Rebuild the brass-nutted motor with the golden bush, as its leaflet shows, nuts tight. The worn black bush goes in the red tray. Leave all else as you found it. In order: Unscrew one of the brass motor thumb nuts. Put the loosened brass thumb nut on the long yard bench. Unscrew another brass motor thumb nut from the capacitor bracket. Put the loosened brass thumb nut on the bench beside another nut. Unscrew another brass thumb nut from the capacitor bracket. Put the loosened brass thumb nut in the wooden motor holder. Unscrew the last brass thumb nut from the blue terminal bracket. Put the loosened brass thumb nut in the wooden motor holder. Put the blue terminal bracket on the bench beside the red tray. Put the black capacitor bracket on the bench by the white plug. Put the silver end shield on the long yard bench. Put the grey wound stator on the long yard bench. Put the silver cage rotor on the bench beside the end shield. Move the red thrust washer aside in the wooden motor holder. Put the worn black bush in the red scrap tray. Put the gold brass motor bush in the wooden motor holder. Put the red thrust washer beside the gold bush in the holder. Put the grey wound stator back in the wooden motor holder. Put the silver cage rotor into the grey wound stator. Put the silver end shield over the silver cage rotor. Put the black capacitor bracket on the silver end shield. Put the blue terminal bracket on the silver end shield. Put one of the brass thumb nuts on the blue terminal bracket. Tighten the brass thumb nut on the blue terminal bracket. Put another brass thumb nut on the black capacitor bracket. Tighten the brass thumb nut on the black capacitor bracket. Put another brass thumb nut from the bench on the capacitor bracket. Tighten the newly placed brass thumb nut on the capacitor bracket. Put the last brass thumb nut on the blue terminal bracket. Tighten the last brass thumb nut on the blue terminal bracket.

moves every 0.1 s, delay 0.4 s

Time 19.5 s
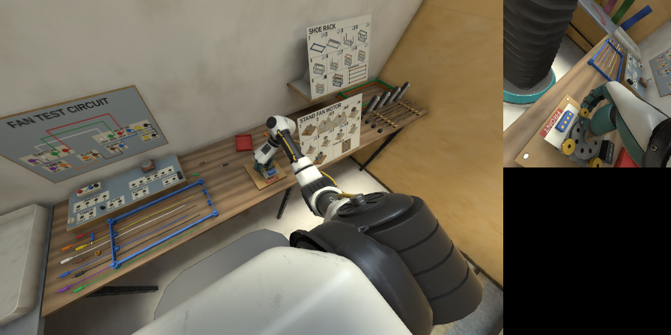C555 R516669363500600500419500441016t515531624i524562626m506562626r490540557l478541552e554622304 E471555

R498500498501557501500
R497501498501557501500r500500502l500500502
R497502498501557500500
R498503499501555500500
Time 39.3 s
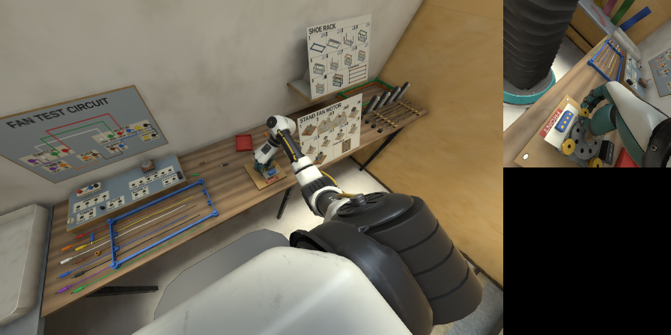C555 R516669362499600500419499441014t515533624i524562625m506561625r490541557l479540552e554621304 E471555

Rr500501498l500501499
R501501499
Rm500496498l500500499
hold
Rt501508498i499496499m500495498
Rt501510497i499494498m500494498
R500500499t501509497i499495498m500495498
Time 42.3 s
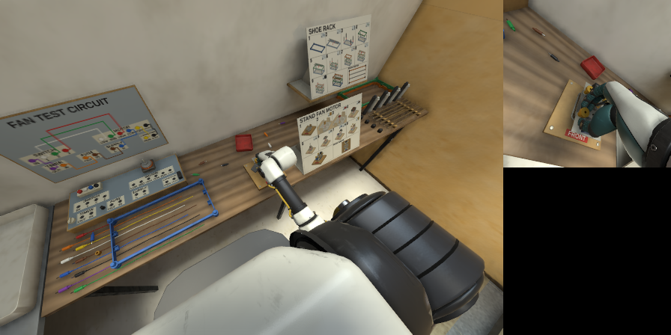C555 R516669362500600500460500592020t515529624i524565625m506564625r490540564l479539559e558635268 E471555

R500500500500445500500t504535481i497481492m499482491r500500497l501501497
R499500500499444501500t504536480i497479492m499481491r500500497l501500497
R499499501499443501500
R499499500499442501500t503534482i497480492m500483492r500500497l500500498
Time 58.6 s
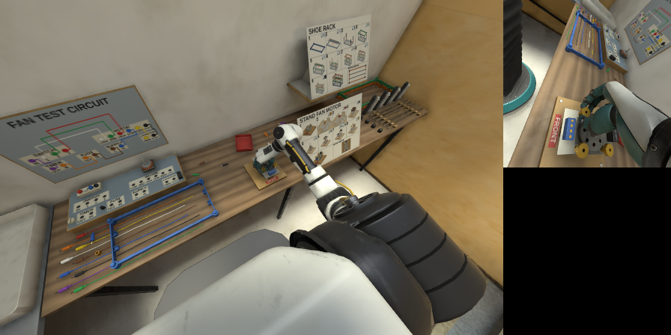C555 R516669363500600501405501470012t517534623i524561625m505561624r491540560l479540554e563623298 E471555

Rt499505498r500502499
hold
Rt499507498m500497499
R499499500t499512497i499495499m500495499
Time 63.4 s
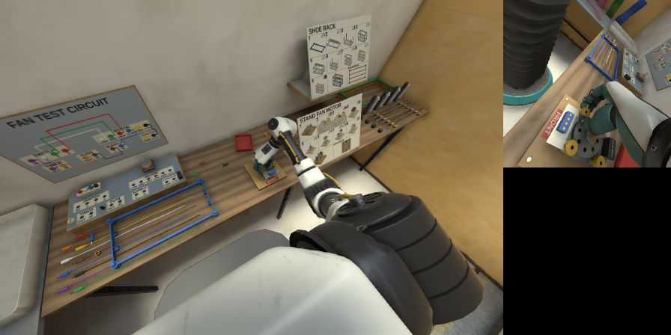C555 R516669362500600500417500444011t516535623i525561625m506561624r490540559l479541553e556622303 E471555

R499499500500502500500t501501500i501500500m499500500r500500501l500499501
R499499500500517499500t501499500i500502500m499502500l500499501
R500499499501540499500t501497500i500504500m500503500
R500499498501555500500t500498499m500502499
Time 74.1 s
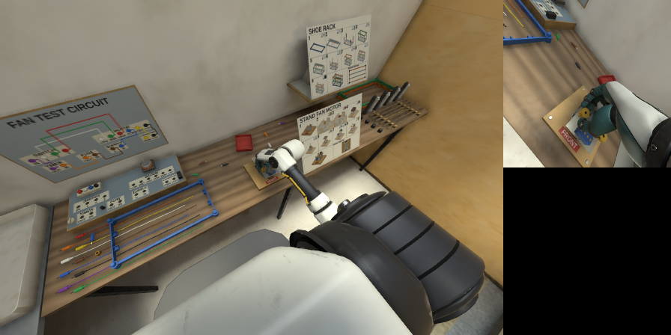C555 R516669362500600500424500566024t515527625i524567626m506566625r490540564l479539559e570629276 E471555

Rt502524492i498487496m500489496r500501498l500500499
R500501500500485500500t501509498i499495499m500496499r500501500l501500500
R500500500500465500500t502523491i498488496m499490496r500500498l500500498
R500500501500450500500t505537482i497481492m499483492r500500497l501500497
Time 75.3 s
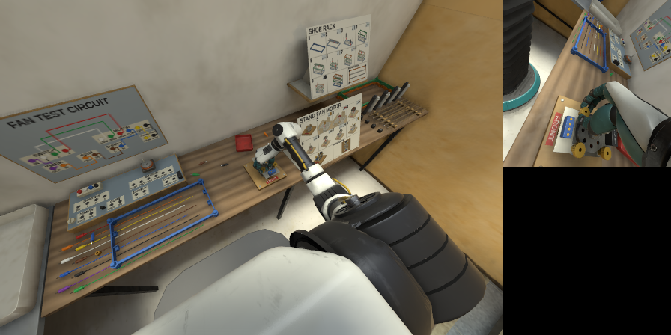C555 R516669363500600501408500461011t519535623i524562625m506560624r490540560l479540554e564623298 E471555

R499500499t499501500i500498499m500499499r499501499l500501500
Rt501505499i499496499m500497499r499501500
Rt502510497i499495498m500495498r500501500l500501500
Rt503512497
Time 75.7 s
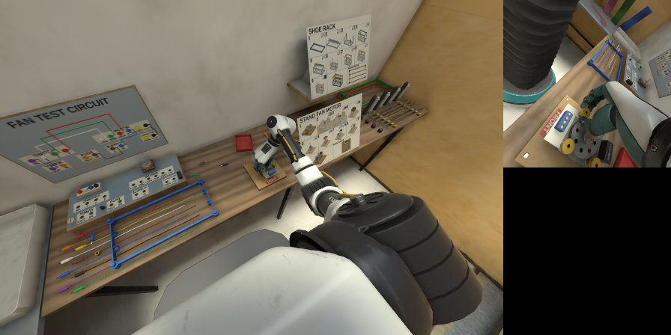C555 R516668363499600500419500441014t514533623i524562625m506563625r490541557l479540552e555621304 E471555

Ri499495498m500495498r500501499
Rt502513496i499494498m500494498l500500499
Rt502513496i499492498
hold
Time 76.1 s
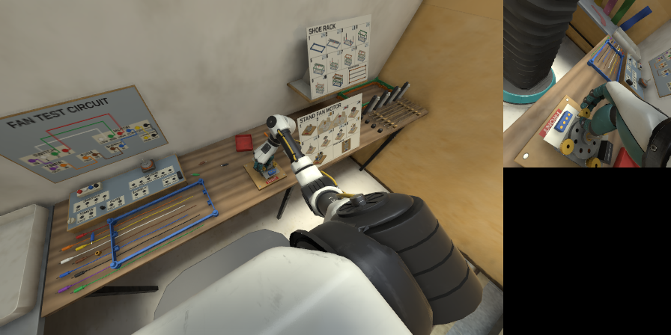C555 R516668362500600500419500441015t513532624i524561625m506563625r490542557l478541552e554621304 E471555

Rt502512496i498493498
hold
Rt501510497i498494498m500495498
R500500499t501509497m500496498
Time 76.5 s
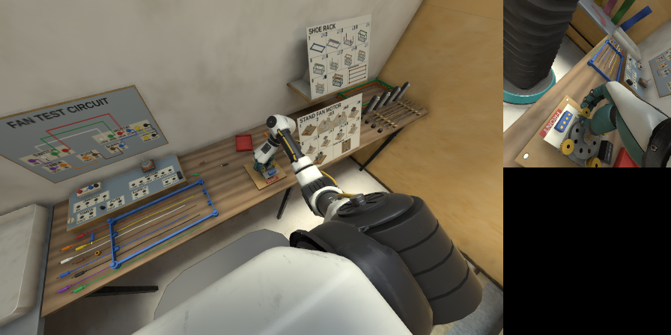C555 R516668362500600500419500441014t514533624i524561625m506563625r490543556l478542551e554621304 E471555

Ri499494498
hold
Rt502511497
Rt502514496i499493498m500494498
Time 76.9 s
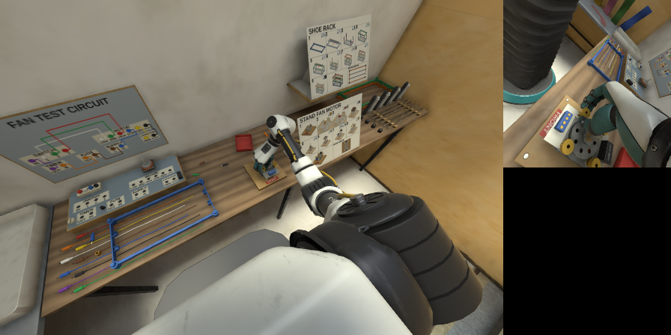C555 R516668362500600500419500441014t515533624i524562625m506562625r490543556l478542551e554621304 E471555

Rt502515496i499492498
R499498499
R498493499t501513496
R490493497500501500500t501510497i498492497m500495498
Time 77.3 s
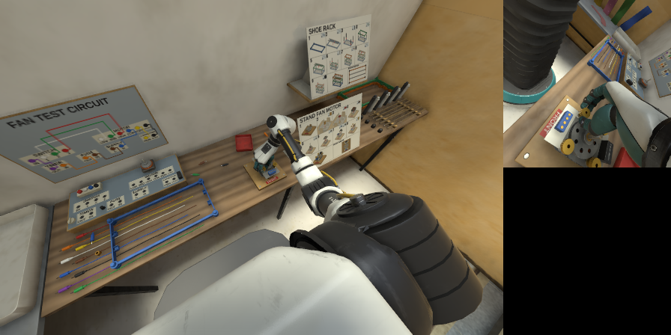C555 R516668362500600500419500441014t515533624i524562625m506562624r490543556l478542551e555621304 E471555

R478498493500502500500t500507498i498494498m500496499
R464505488500503500500t500506498i498495498m500497499
R455511485500503500500t500505498m500498499
R450515484500503500500i499496499
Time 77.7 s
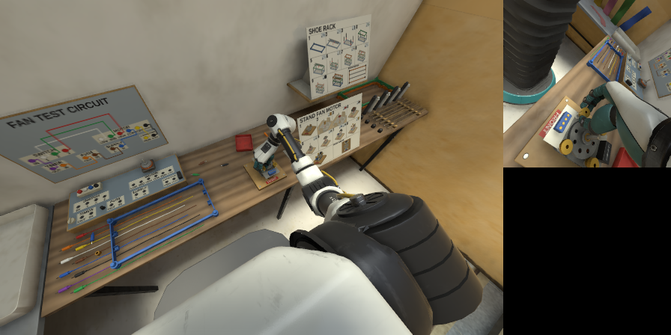C555 R516666362500600500419500441013t516534624i524562626m506562625r490543556l478542551e555621304 E471555

R449516485500503500500t501507498
R450516485501503500500t501512496i499494498m500496498
R450516484501503500500t502518494i499490496m499493497
R454518485501503500500t502520493i498489496m499492497
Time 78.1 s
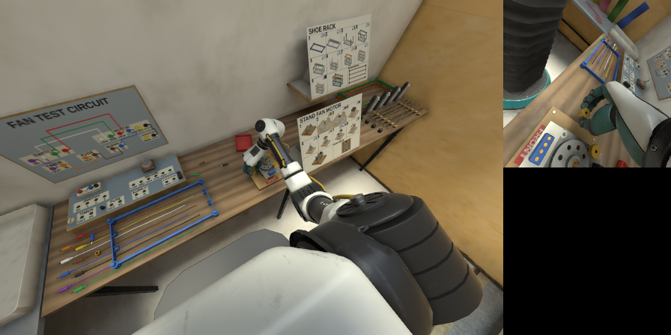C555 R502669358500600500417499444015t515532624i523562625m506562625r490543556l478542551e547625301 E471555

R460522487500503500500t502523491i498487495m499490496
R471523490t502524491m500489496
R484521494500501500500t502523491i498487495
R494516497t502522492m500490496
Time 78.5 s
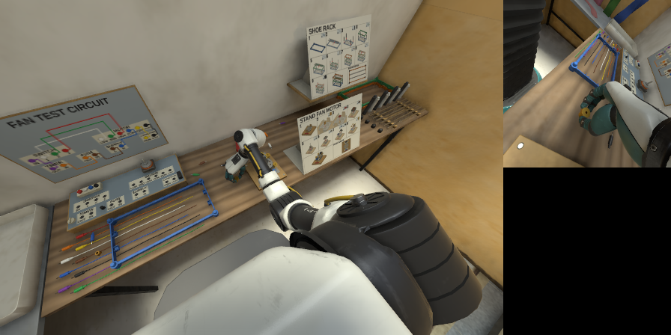C555 R482675352500600500415500448013t516533623i524561625m506562624r490543556l478542551e530628295 E471555

R498512499t501516495i498490497m500493497r500500499
R499508499t500509497i498494498m501496498
Rt500507498i498495499m501497499
Rt500505498i498496499m501498499
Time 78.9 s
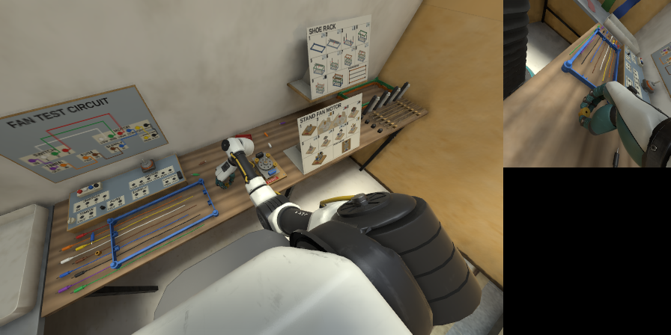C555 R472683349500600499413500450012t516534623i524561625m506561625r490543556l478542551e520628292 E471555

Rt500505499i499496499m500498499
Rt500505499r500500501
Rt500504499i499497499m500499499
Rt500502500i500499500m500499500r500500499
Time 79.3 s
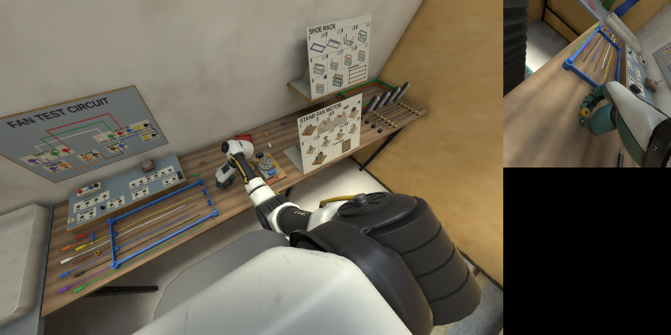C555 R472686349500600500413500450014t515533624i524562625m506562625r490543556l478541551e520628292 E471555

Rt500499500i500502500m500501500r500500499
Rt500497500i500504500m500503500
Rt500495500i500506500m500506500r500500501
Rt500494500i500506500m500507500r500497503l500499501
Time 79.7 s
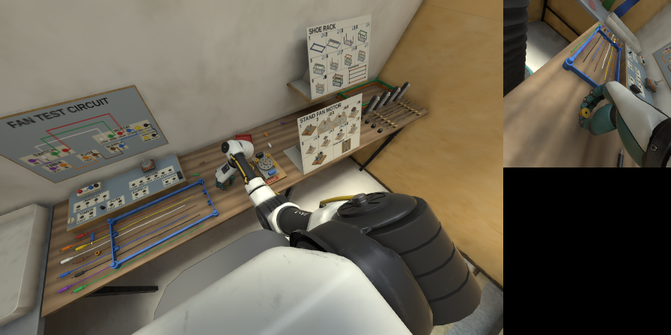C555 R472686349500600500413500450015t515532624i524562625m506562624r490543556l478542551e520628292 E471555

Rm500504501r500498506l501498505
Rr500499504l501499504
R500500500r500500506l501499506
R500496500
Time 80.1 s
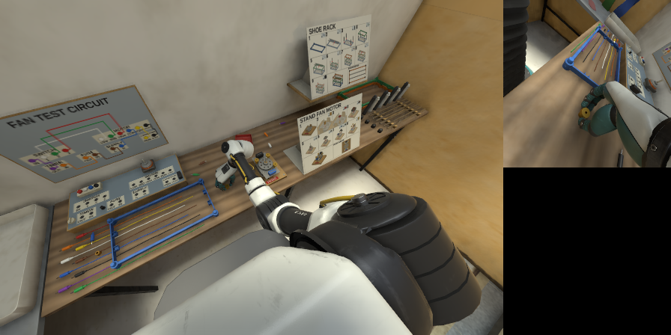C555 R472686349500600500413500450024t515528624i524567625m506567625r490543556l478541551e520628292 E471555

R499491499r500499504l500499504
R499488499r500500502l500500502
R499489499
R500493499r500500501
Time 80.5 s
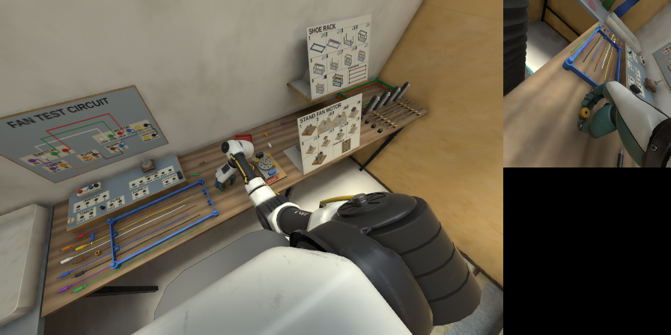C555 R472686349500600500413500450030t515525624i524570625m506569626r490541563l479539557e520628292 E471555

hold
hold
hold
hold
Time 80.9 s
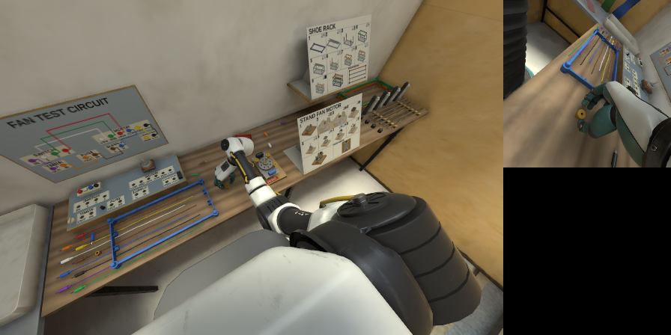C555 R472681349500600500414500450030t515525624i524570625m506569626r490540566l478539559e520628291 E471555

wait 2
R499495500501501500500t500501500i500499500m500499500
R501489501501503499500t501511498i499494499m500494498r500500499l500500499
R508481506500510499500t500502500i500497500m500497500r499500500l501500500
R516477511500518500500t501514497i499493499m500493498r500500499l501500499
R523477517500526500500t499496501i500501501m500501501r500500501l500500501
R527481519500531500500i500501500
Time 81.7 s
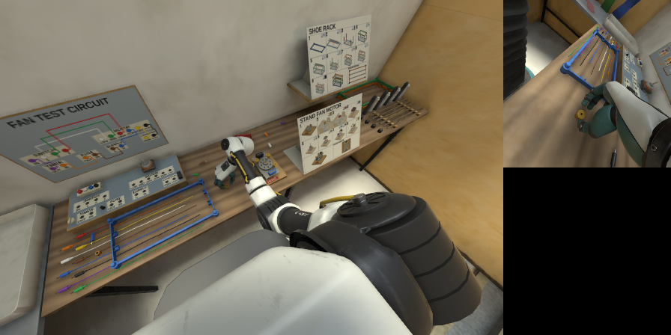C555 R472680349500600500413500450030t515525624i524570625m506569626r490540566l478539559e520628291 E471555

R528483522500534500500
R529484522500534500500
R529484522500534500500
R529485521500534499500
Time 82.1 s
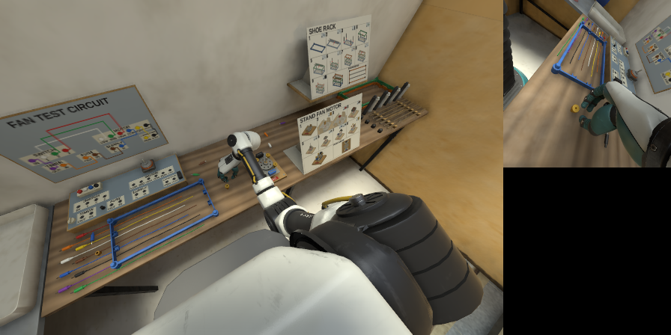C555 R478672353500600500404500470014t516535623i523564625m506563624r490540566l479539559e528630290 E471555

R528485521500534499500
R528485522501534500500
R528485522501534500500
R527490520500533500500
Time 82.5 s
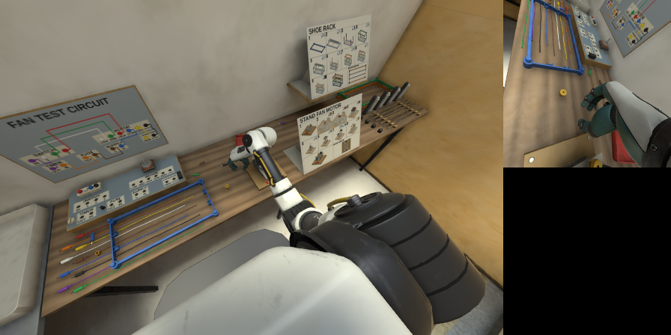C555 R491664363500600500403500523024t514527624i523566625m506566625r490540567l478539560e544632288 E471555

R522506517500527500500
R516523513500520499500
R509530506500511499500
R503527501
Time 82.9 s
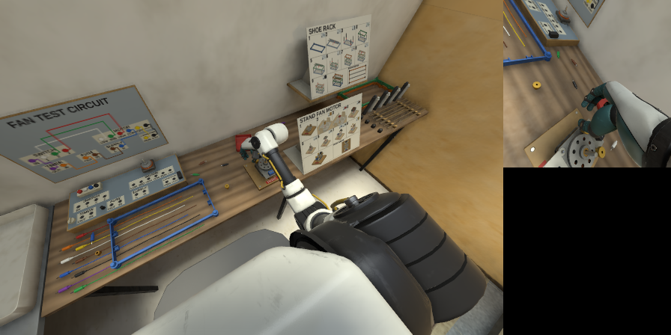C555 R501658371500600500420500560024t514527624i523566625m506566625r490540567l478539560e550631287 E471555

R500520499
R499513499
R499508499
hold
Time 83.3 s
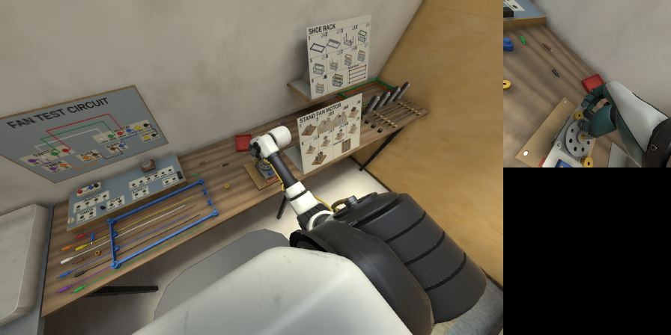C555 R508664377500600499441501581024t514527624i523566625m506566625r490540567l478539560e551632286 E471555

hold
hold
Rt501500500
Rt501505500i500496500m500495500
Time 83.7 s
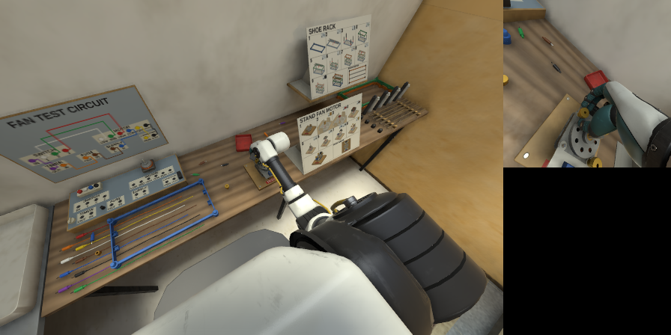C555 R508669377500600500441501581024t514527624i523566625m506566625r490540567l478539560e551633284 E471555

hold
R499501500500491500500i500496500
R499501500500471500500t501508498i500497499m500496498r500500499l501500499
R500501500500454500500t501517494i499493497m500493496r500500497l501500497
R501501500500446500500t501521492i498490496m500491495
R500500500500443501500t500521492i498490497m499491496r500500497l501500497
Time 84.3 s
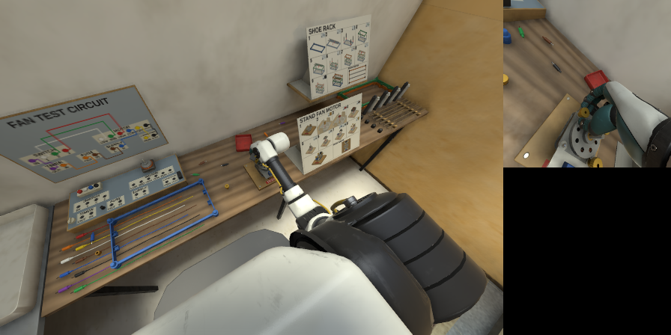C555 R508670377500600500440501580017t515530624i524563625m506563626r490540567l478539560e551633284 E471555

R499500500500443501500t500524490i498487496m499488495r500500497l501500497
R499500501500442501500t500526489i498485495m499487494r500500497
R499500500499444501500t500524490i498486495m500488495r500500497l500500498
R499500500499449501500t499523490r500500497l500500498
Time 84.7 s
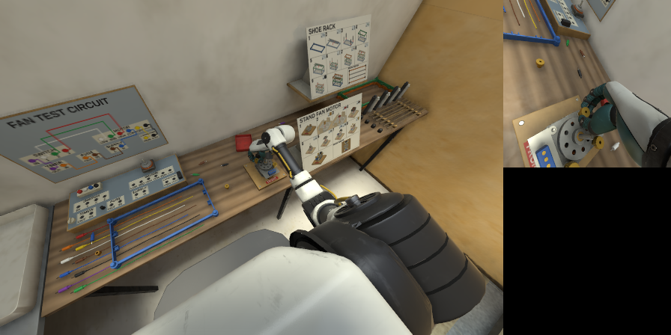C555 R508670377502600500403502522012t517535623i523563625m506561624r490540564l479539557e555625298 E471555

R499500500500454500500t498520492i498488496m501490496l500500498
R499500499500465500500t497517494i498489497m501492497r500501497l500501498
R499500499500481499500t497514495i498491497m501493497
Rt497512496i499493498m500494498l500501499
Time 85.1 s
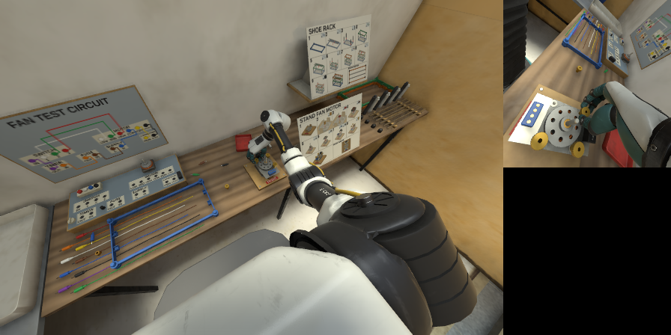C555 R508670377500600501410501457011t517535623i524562625m505560624r490540560l479539554e545617311 E471555

Rt497505498i499497499m500497499r500501499l500501499
R500500499500500500500t497504499m500498499
Rt498503499r499502499
Rt498506498i499496499m500496498l500501500
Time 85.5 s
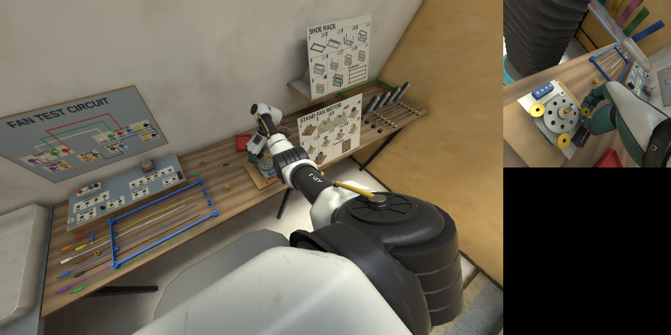C555 R508670377500600501434500425012t516534624i524562625m506561625r490541557l479540552e532606321 E471555

Rt499506498m500496499
R500500500500501500500t500502500i500499500m500499500r500499500l501500500
R500500500500504500500t500499500i500501500m500501500r501499500l500499500
R500501500500518500500t500496500i500503500m500503500
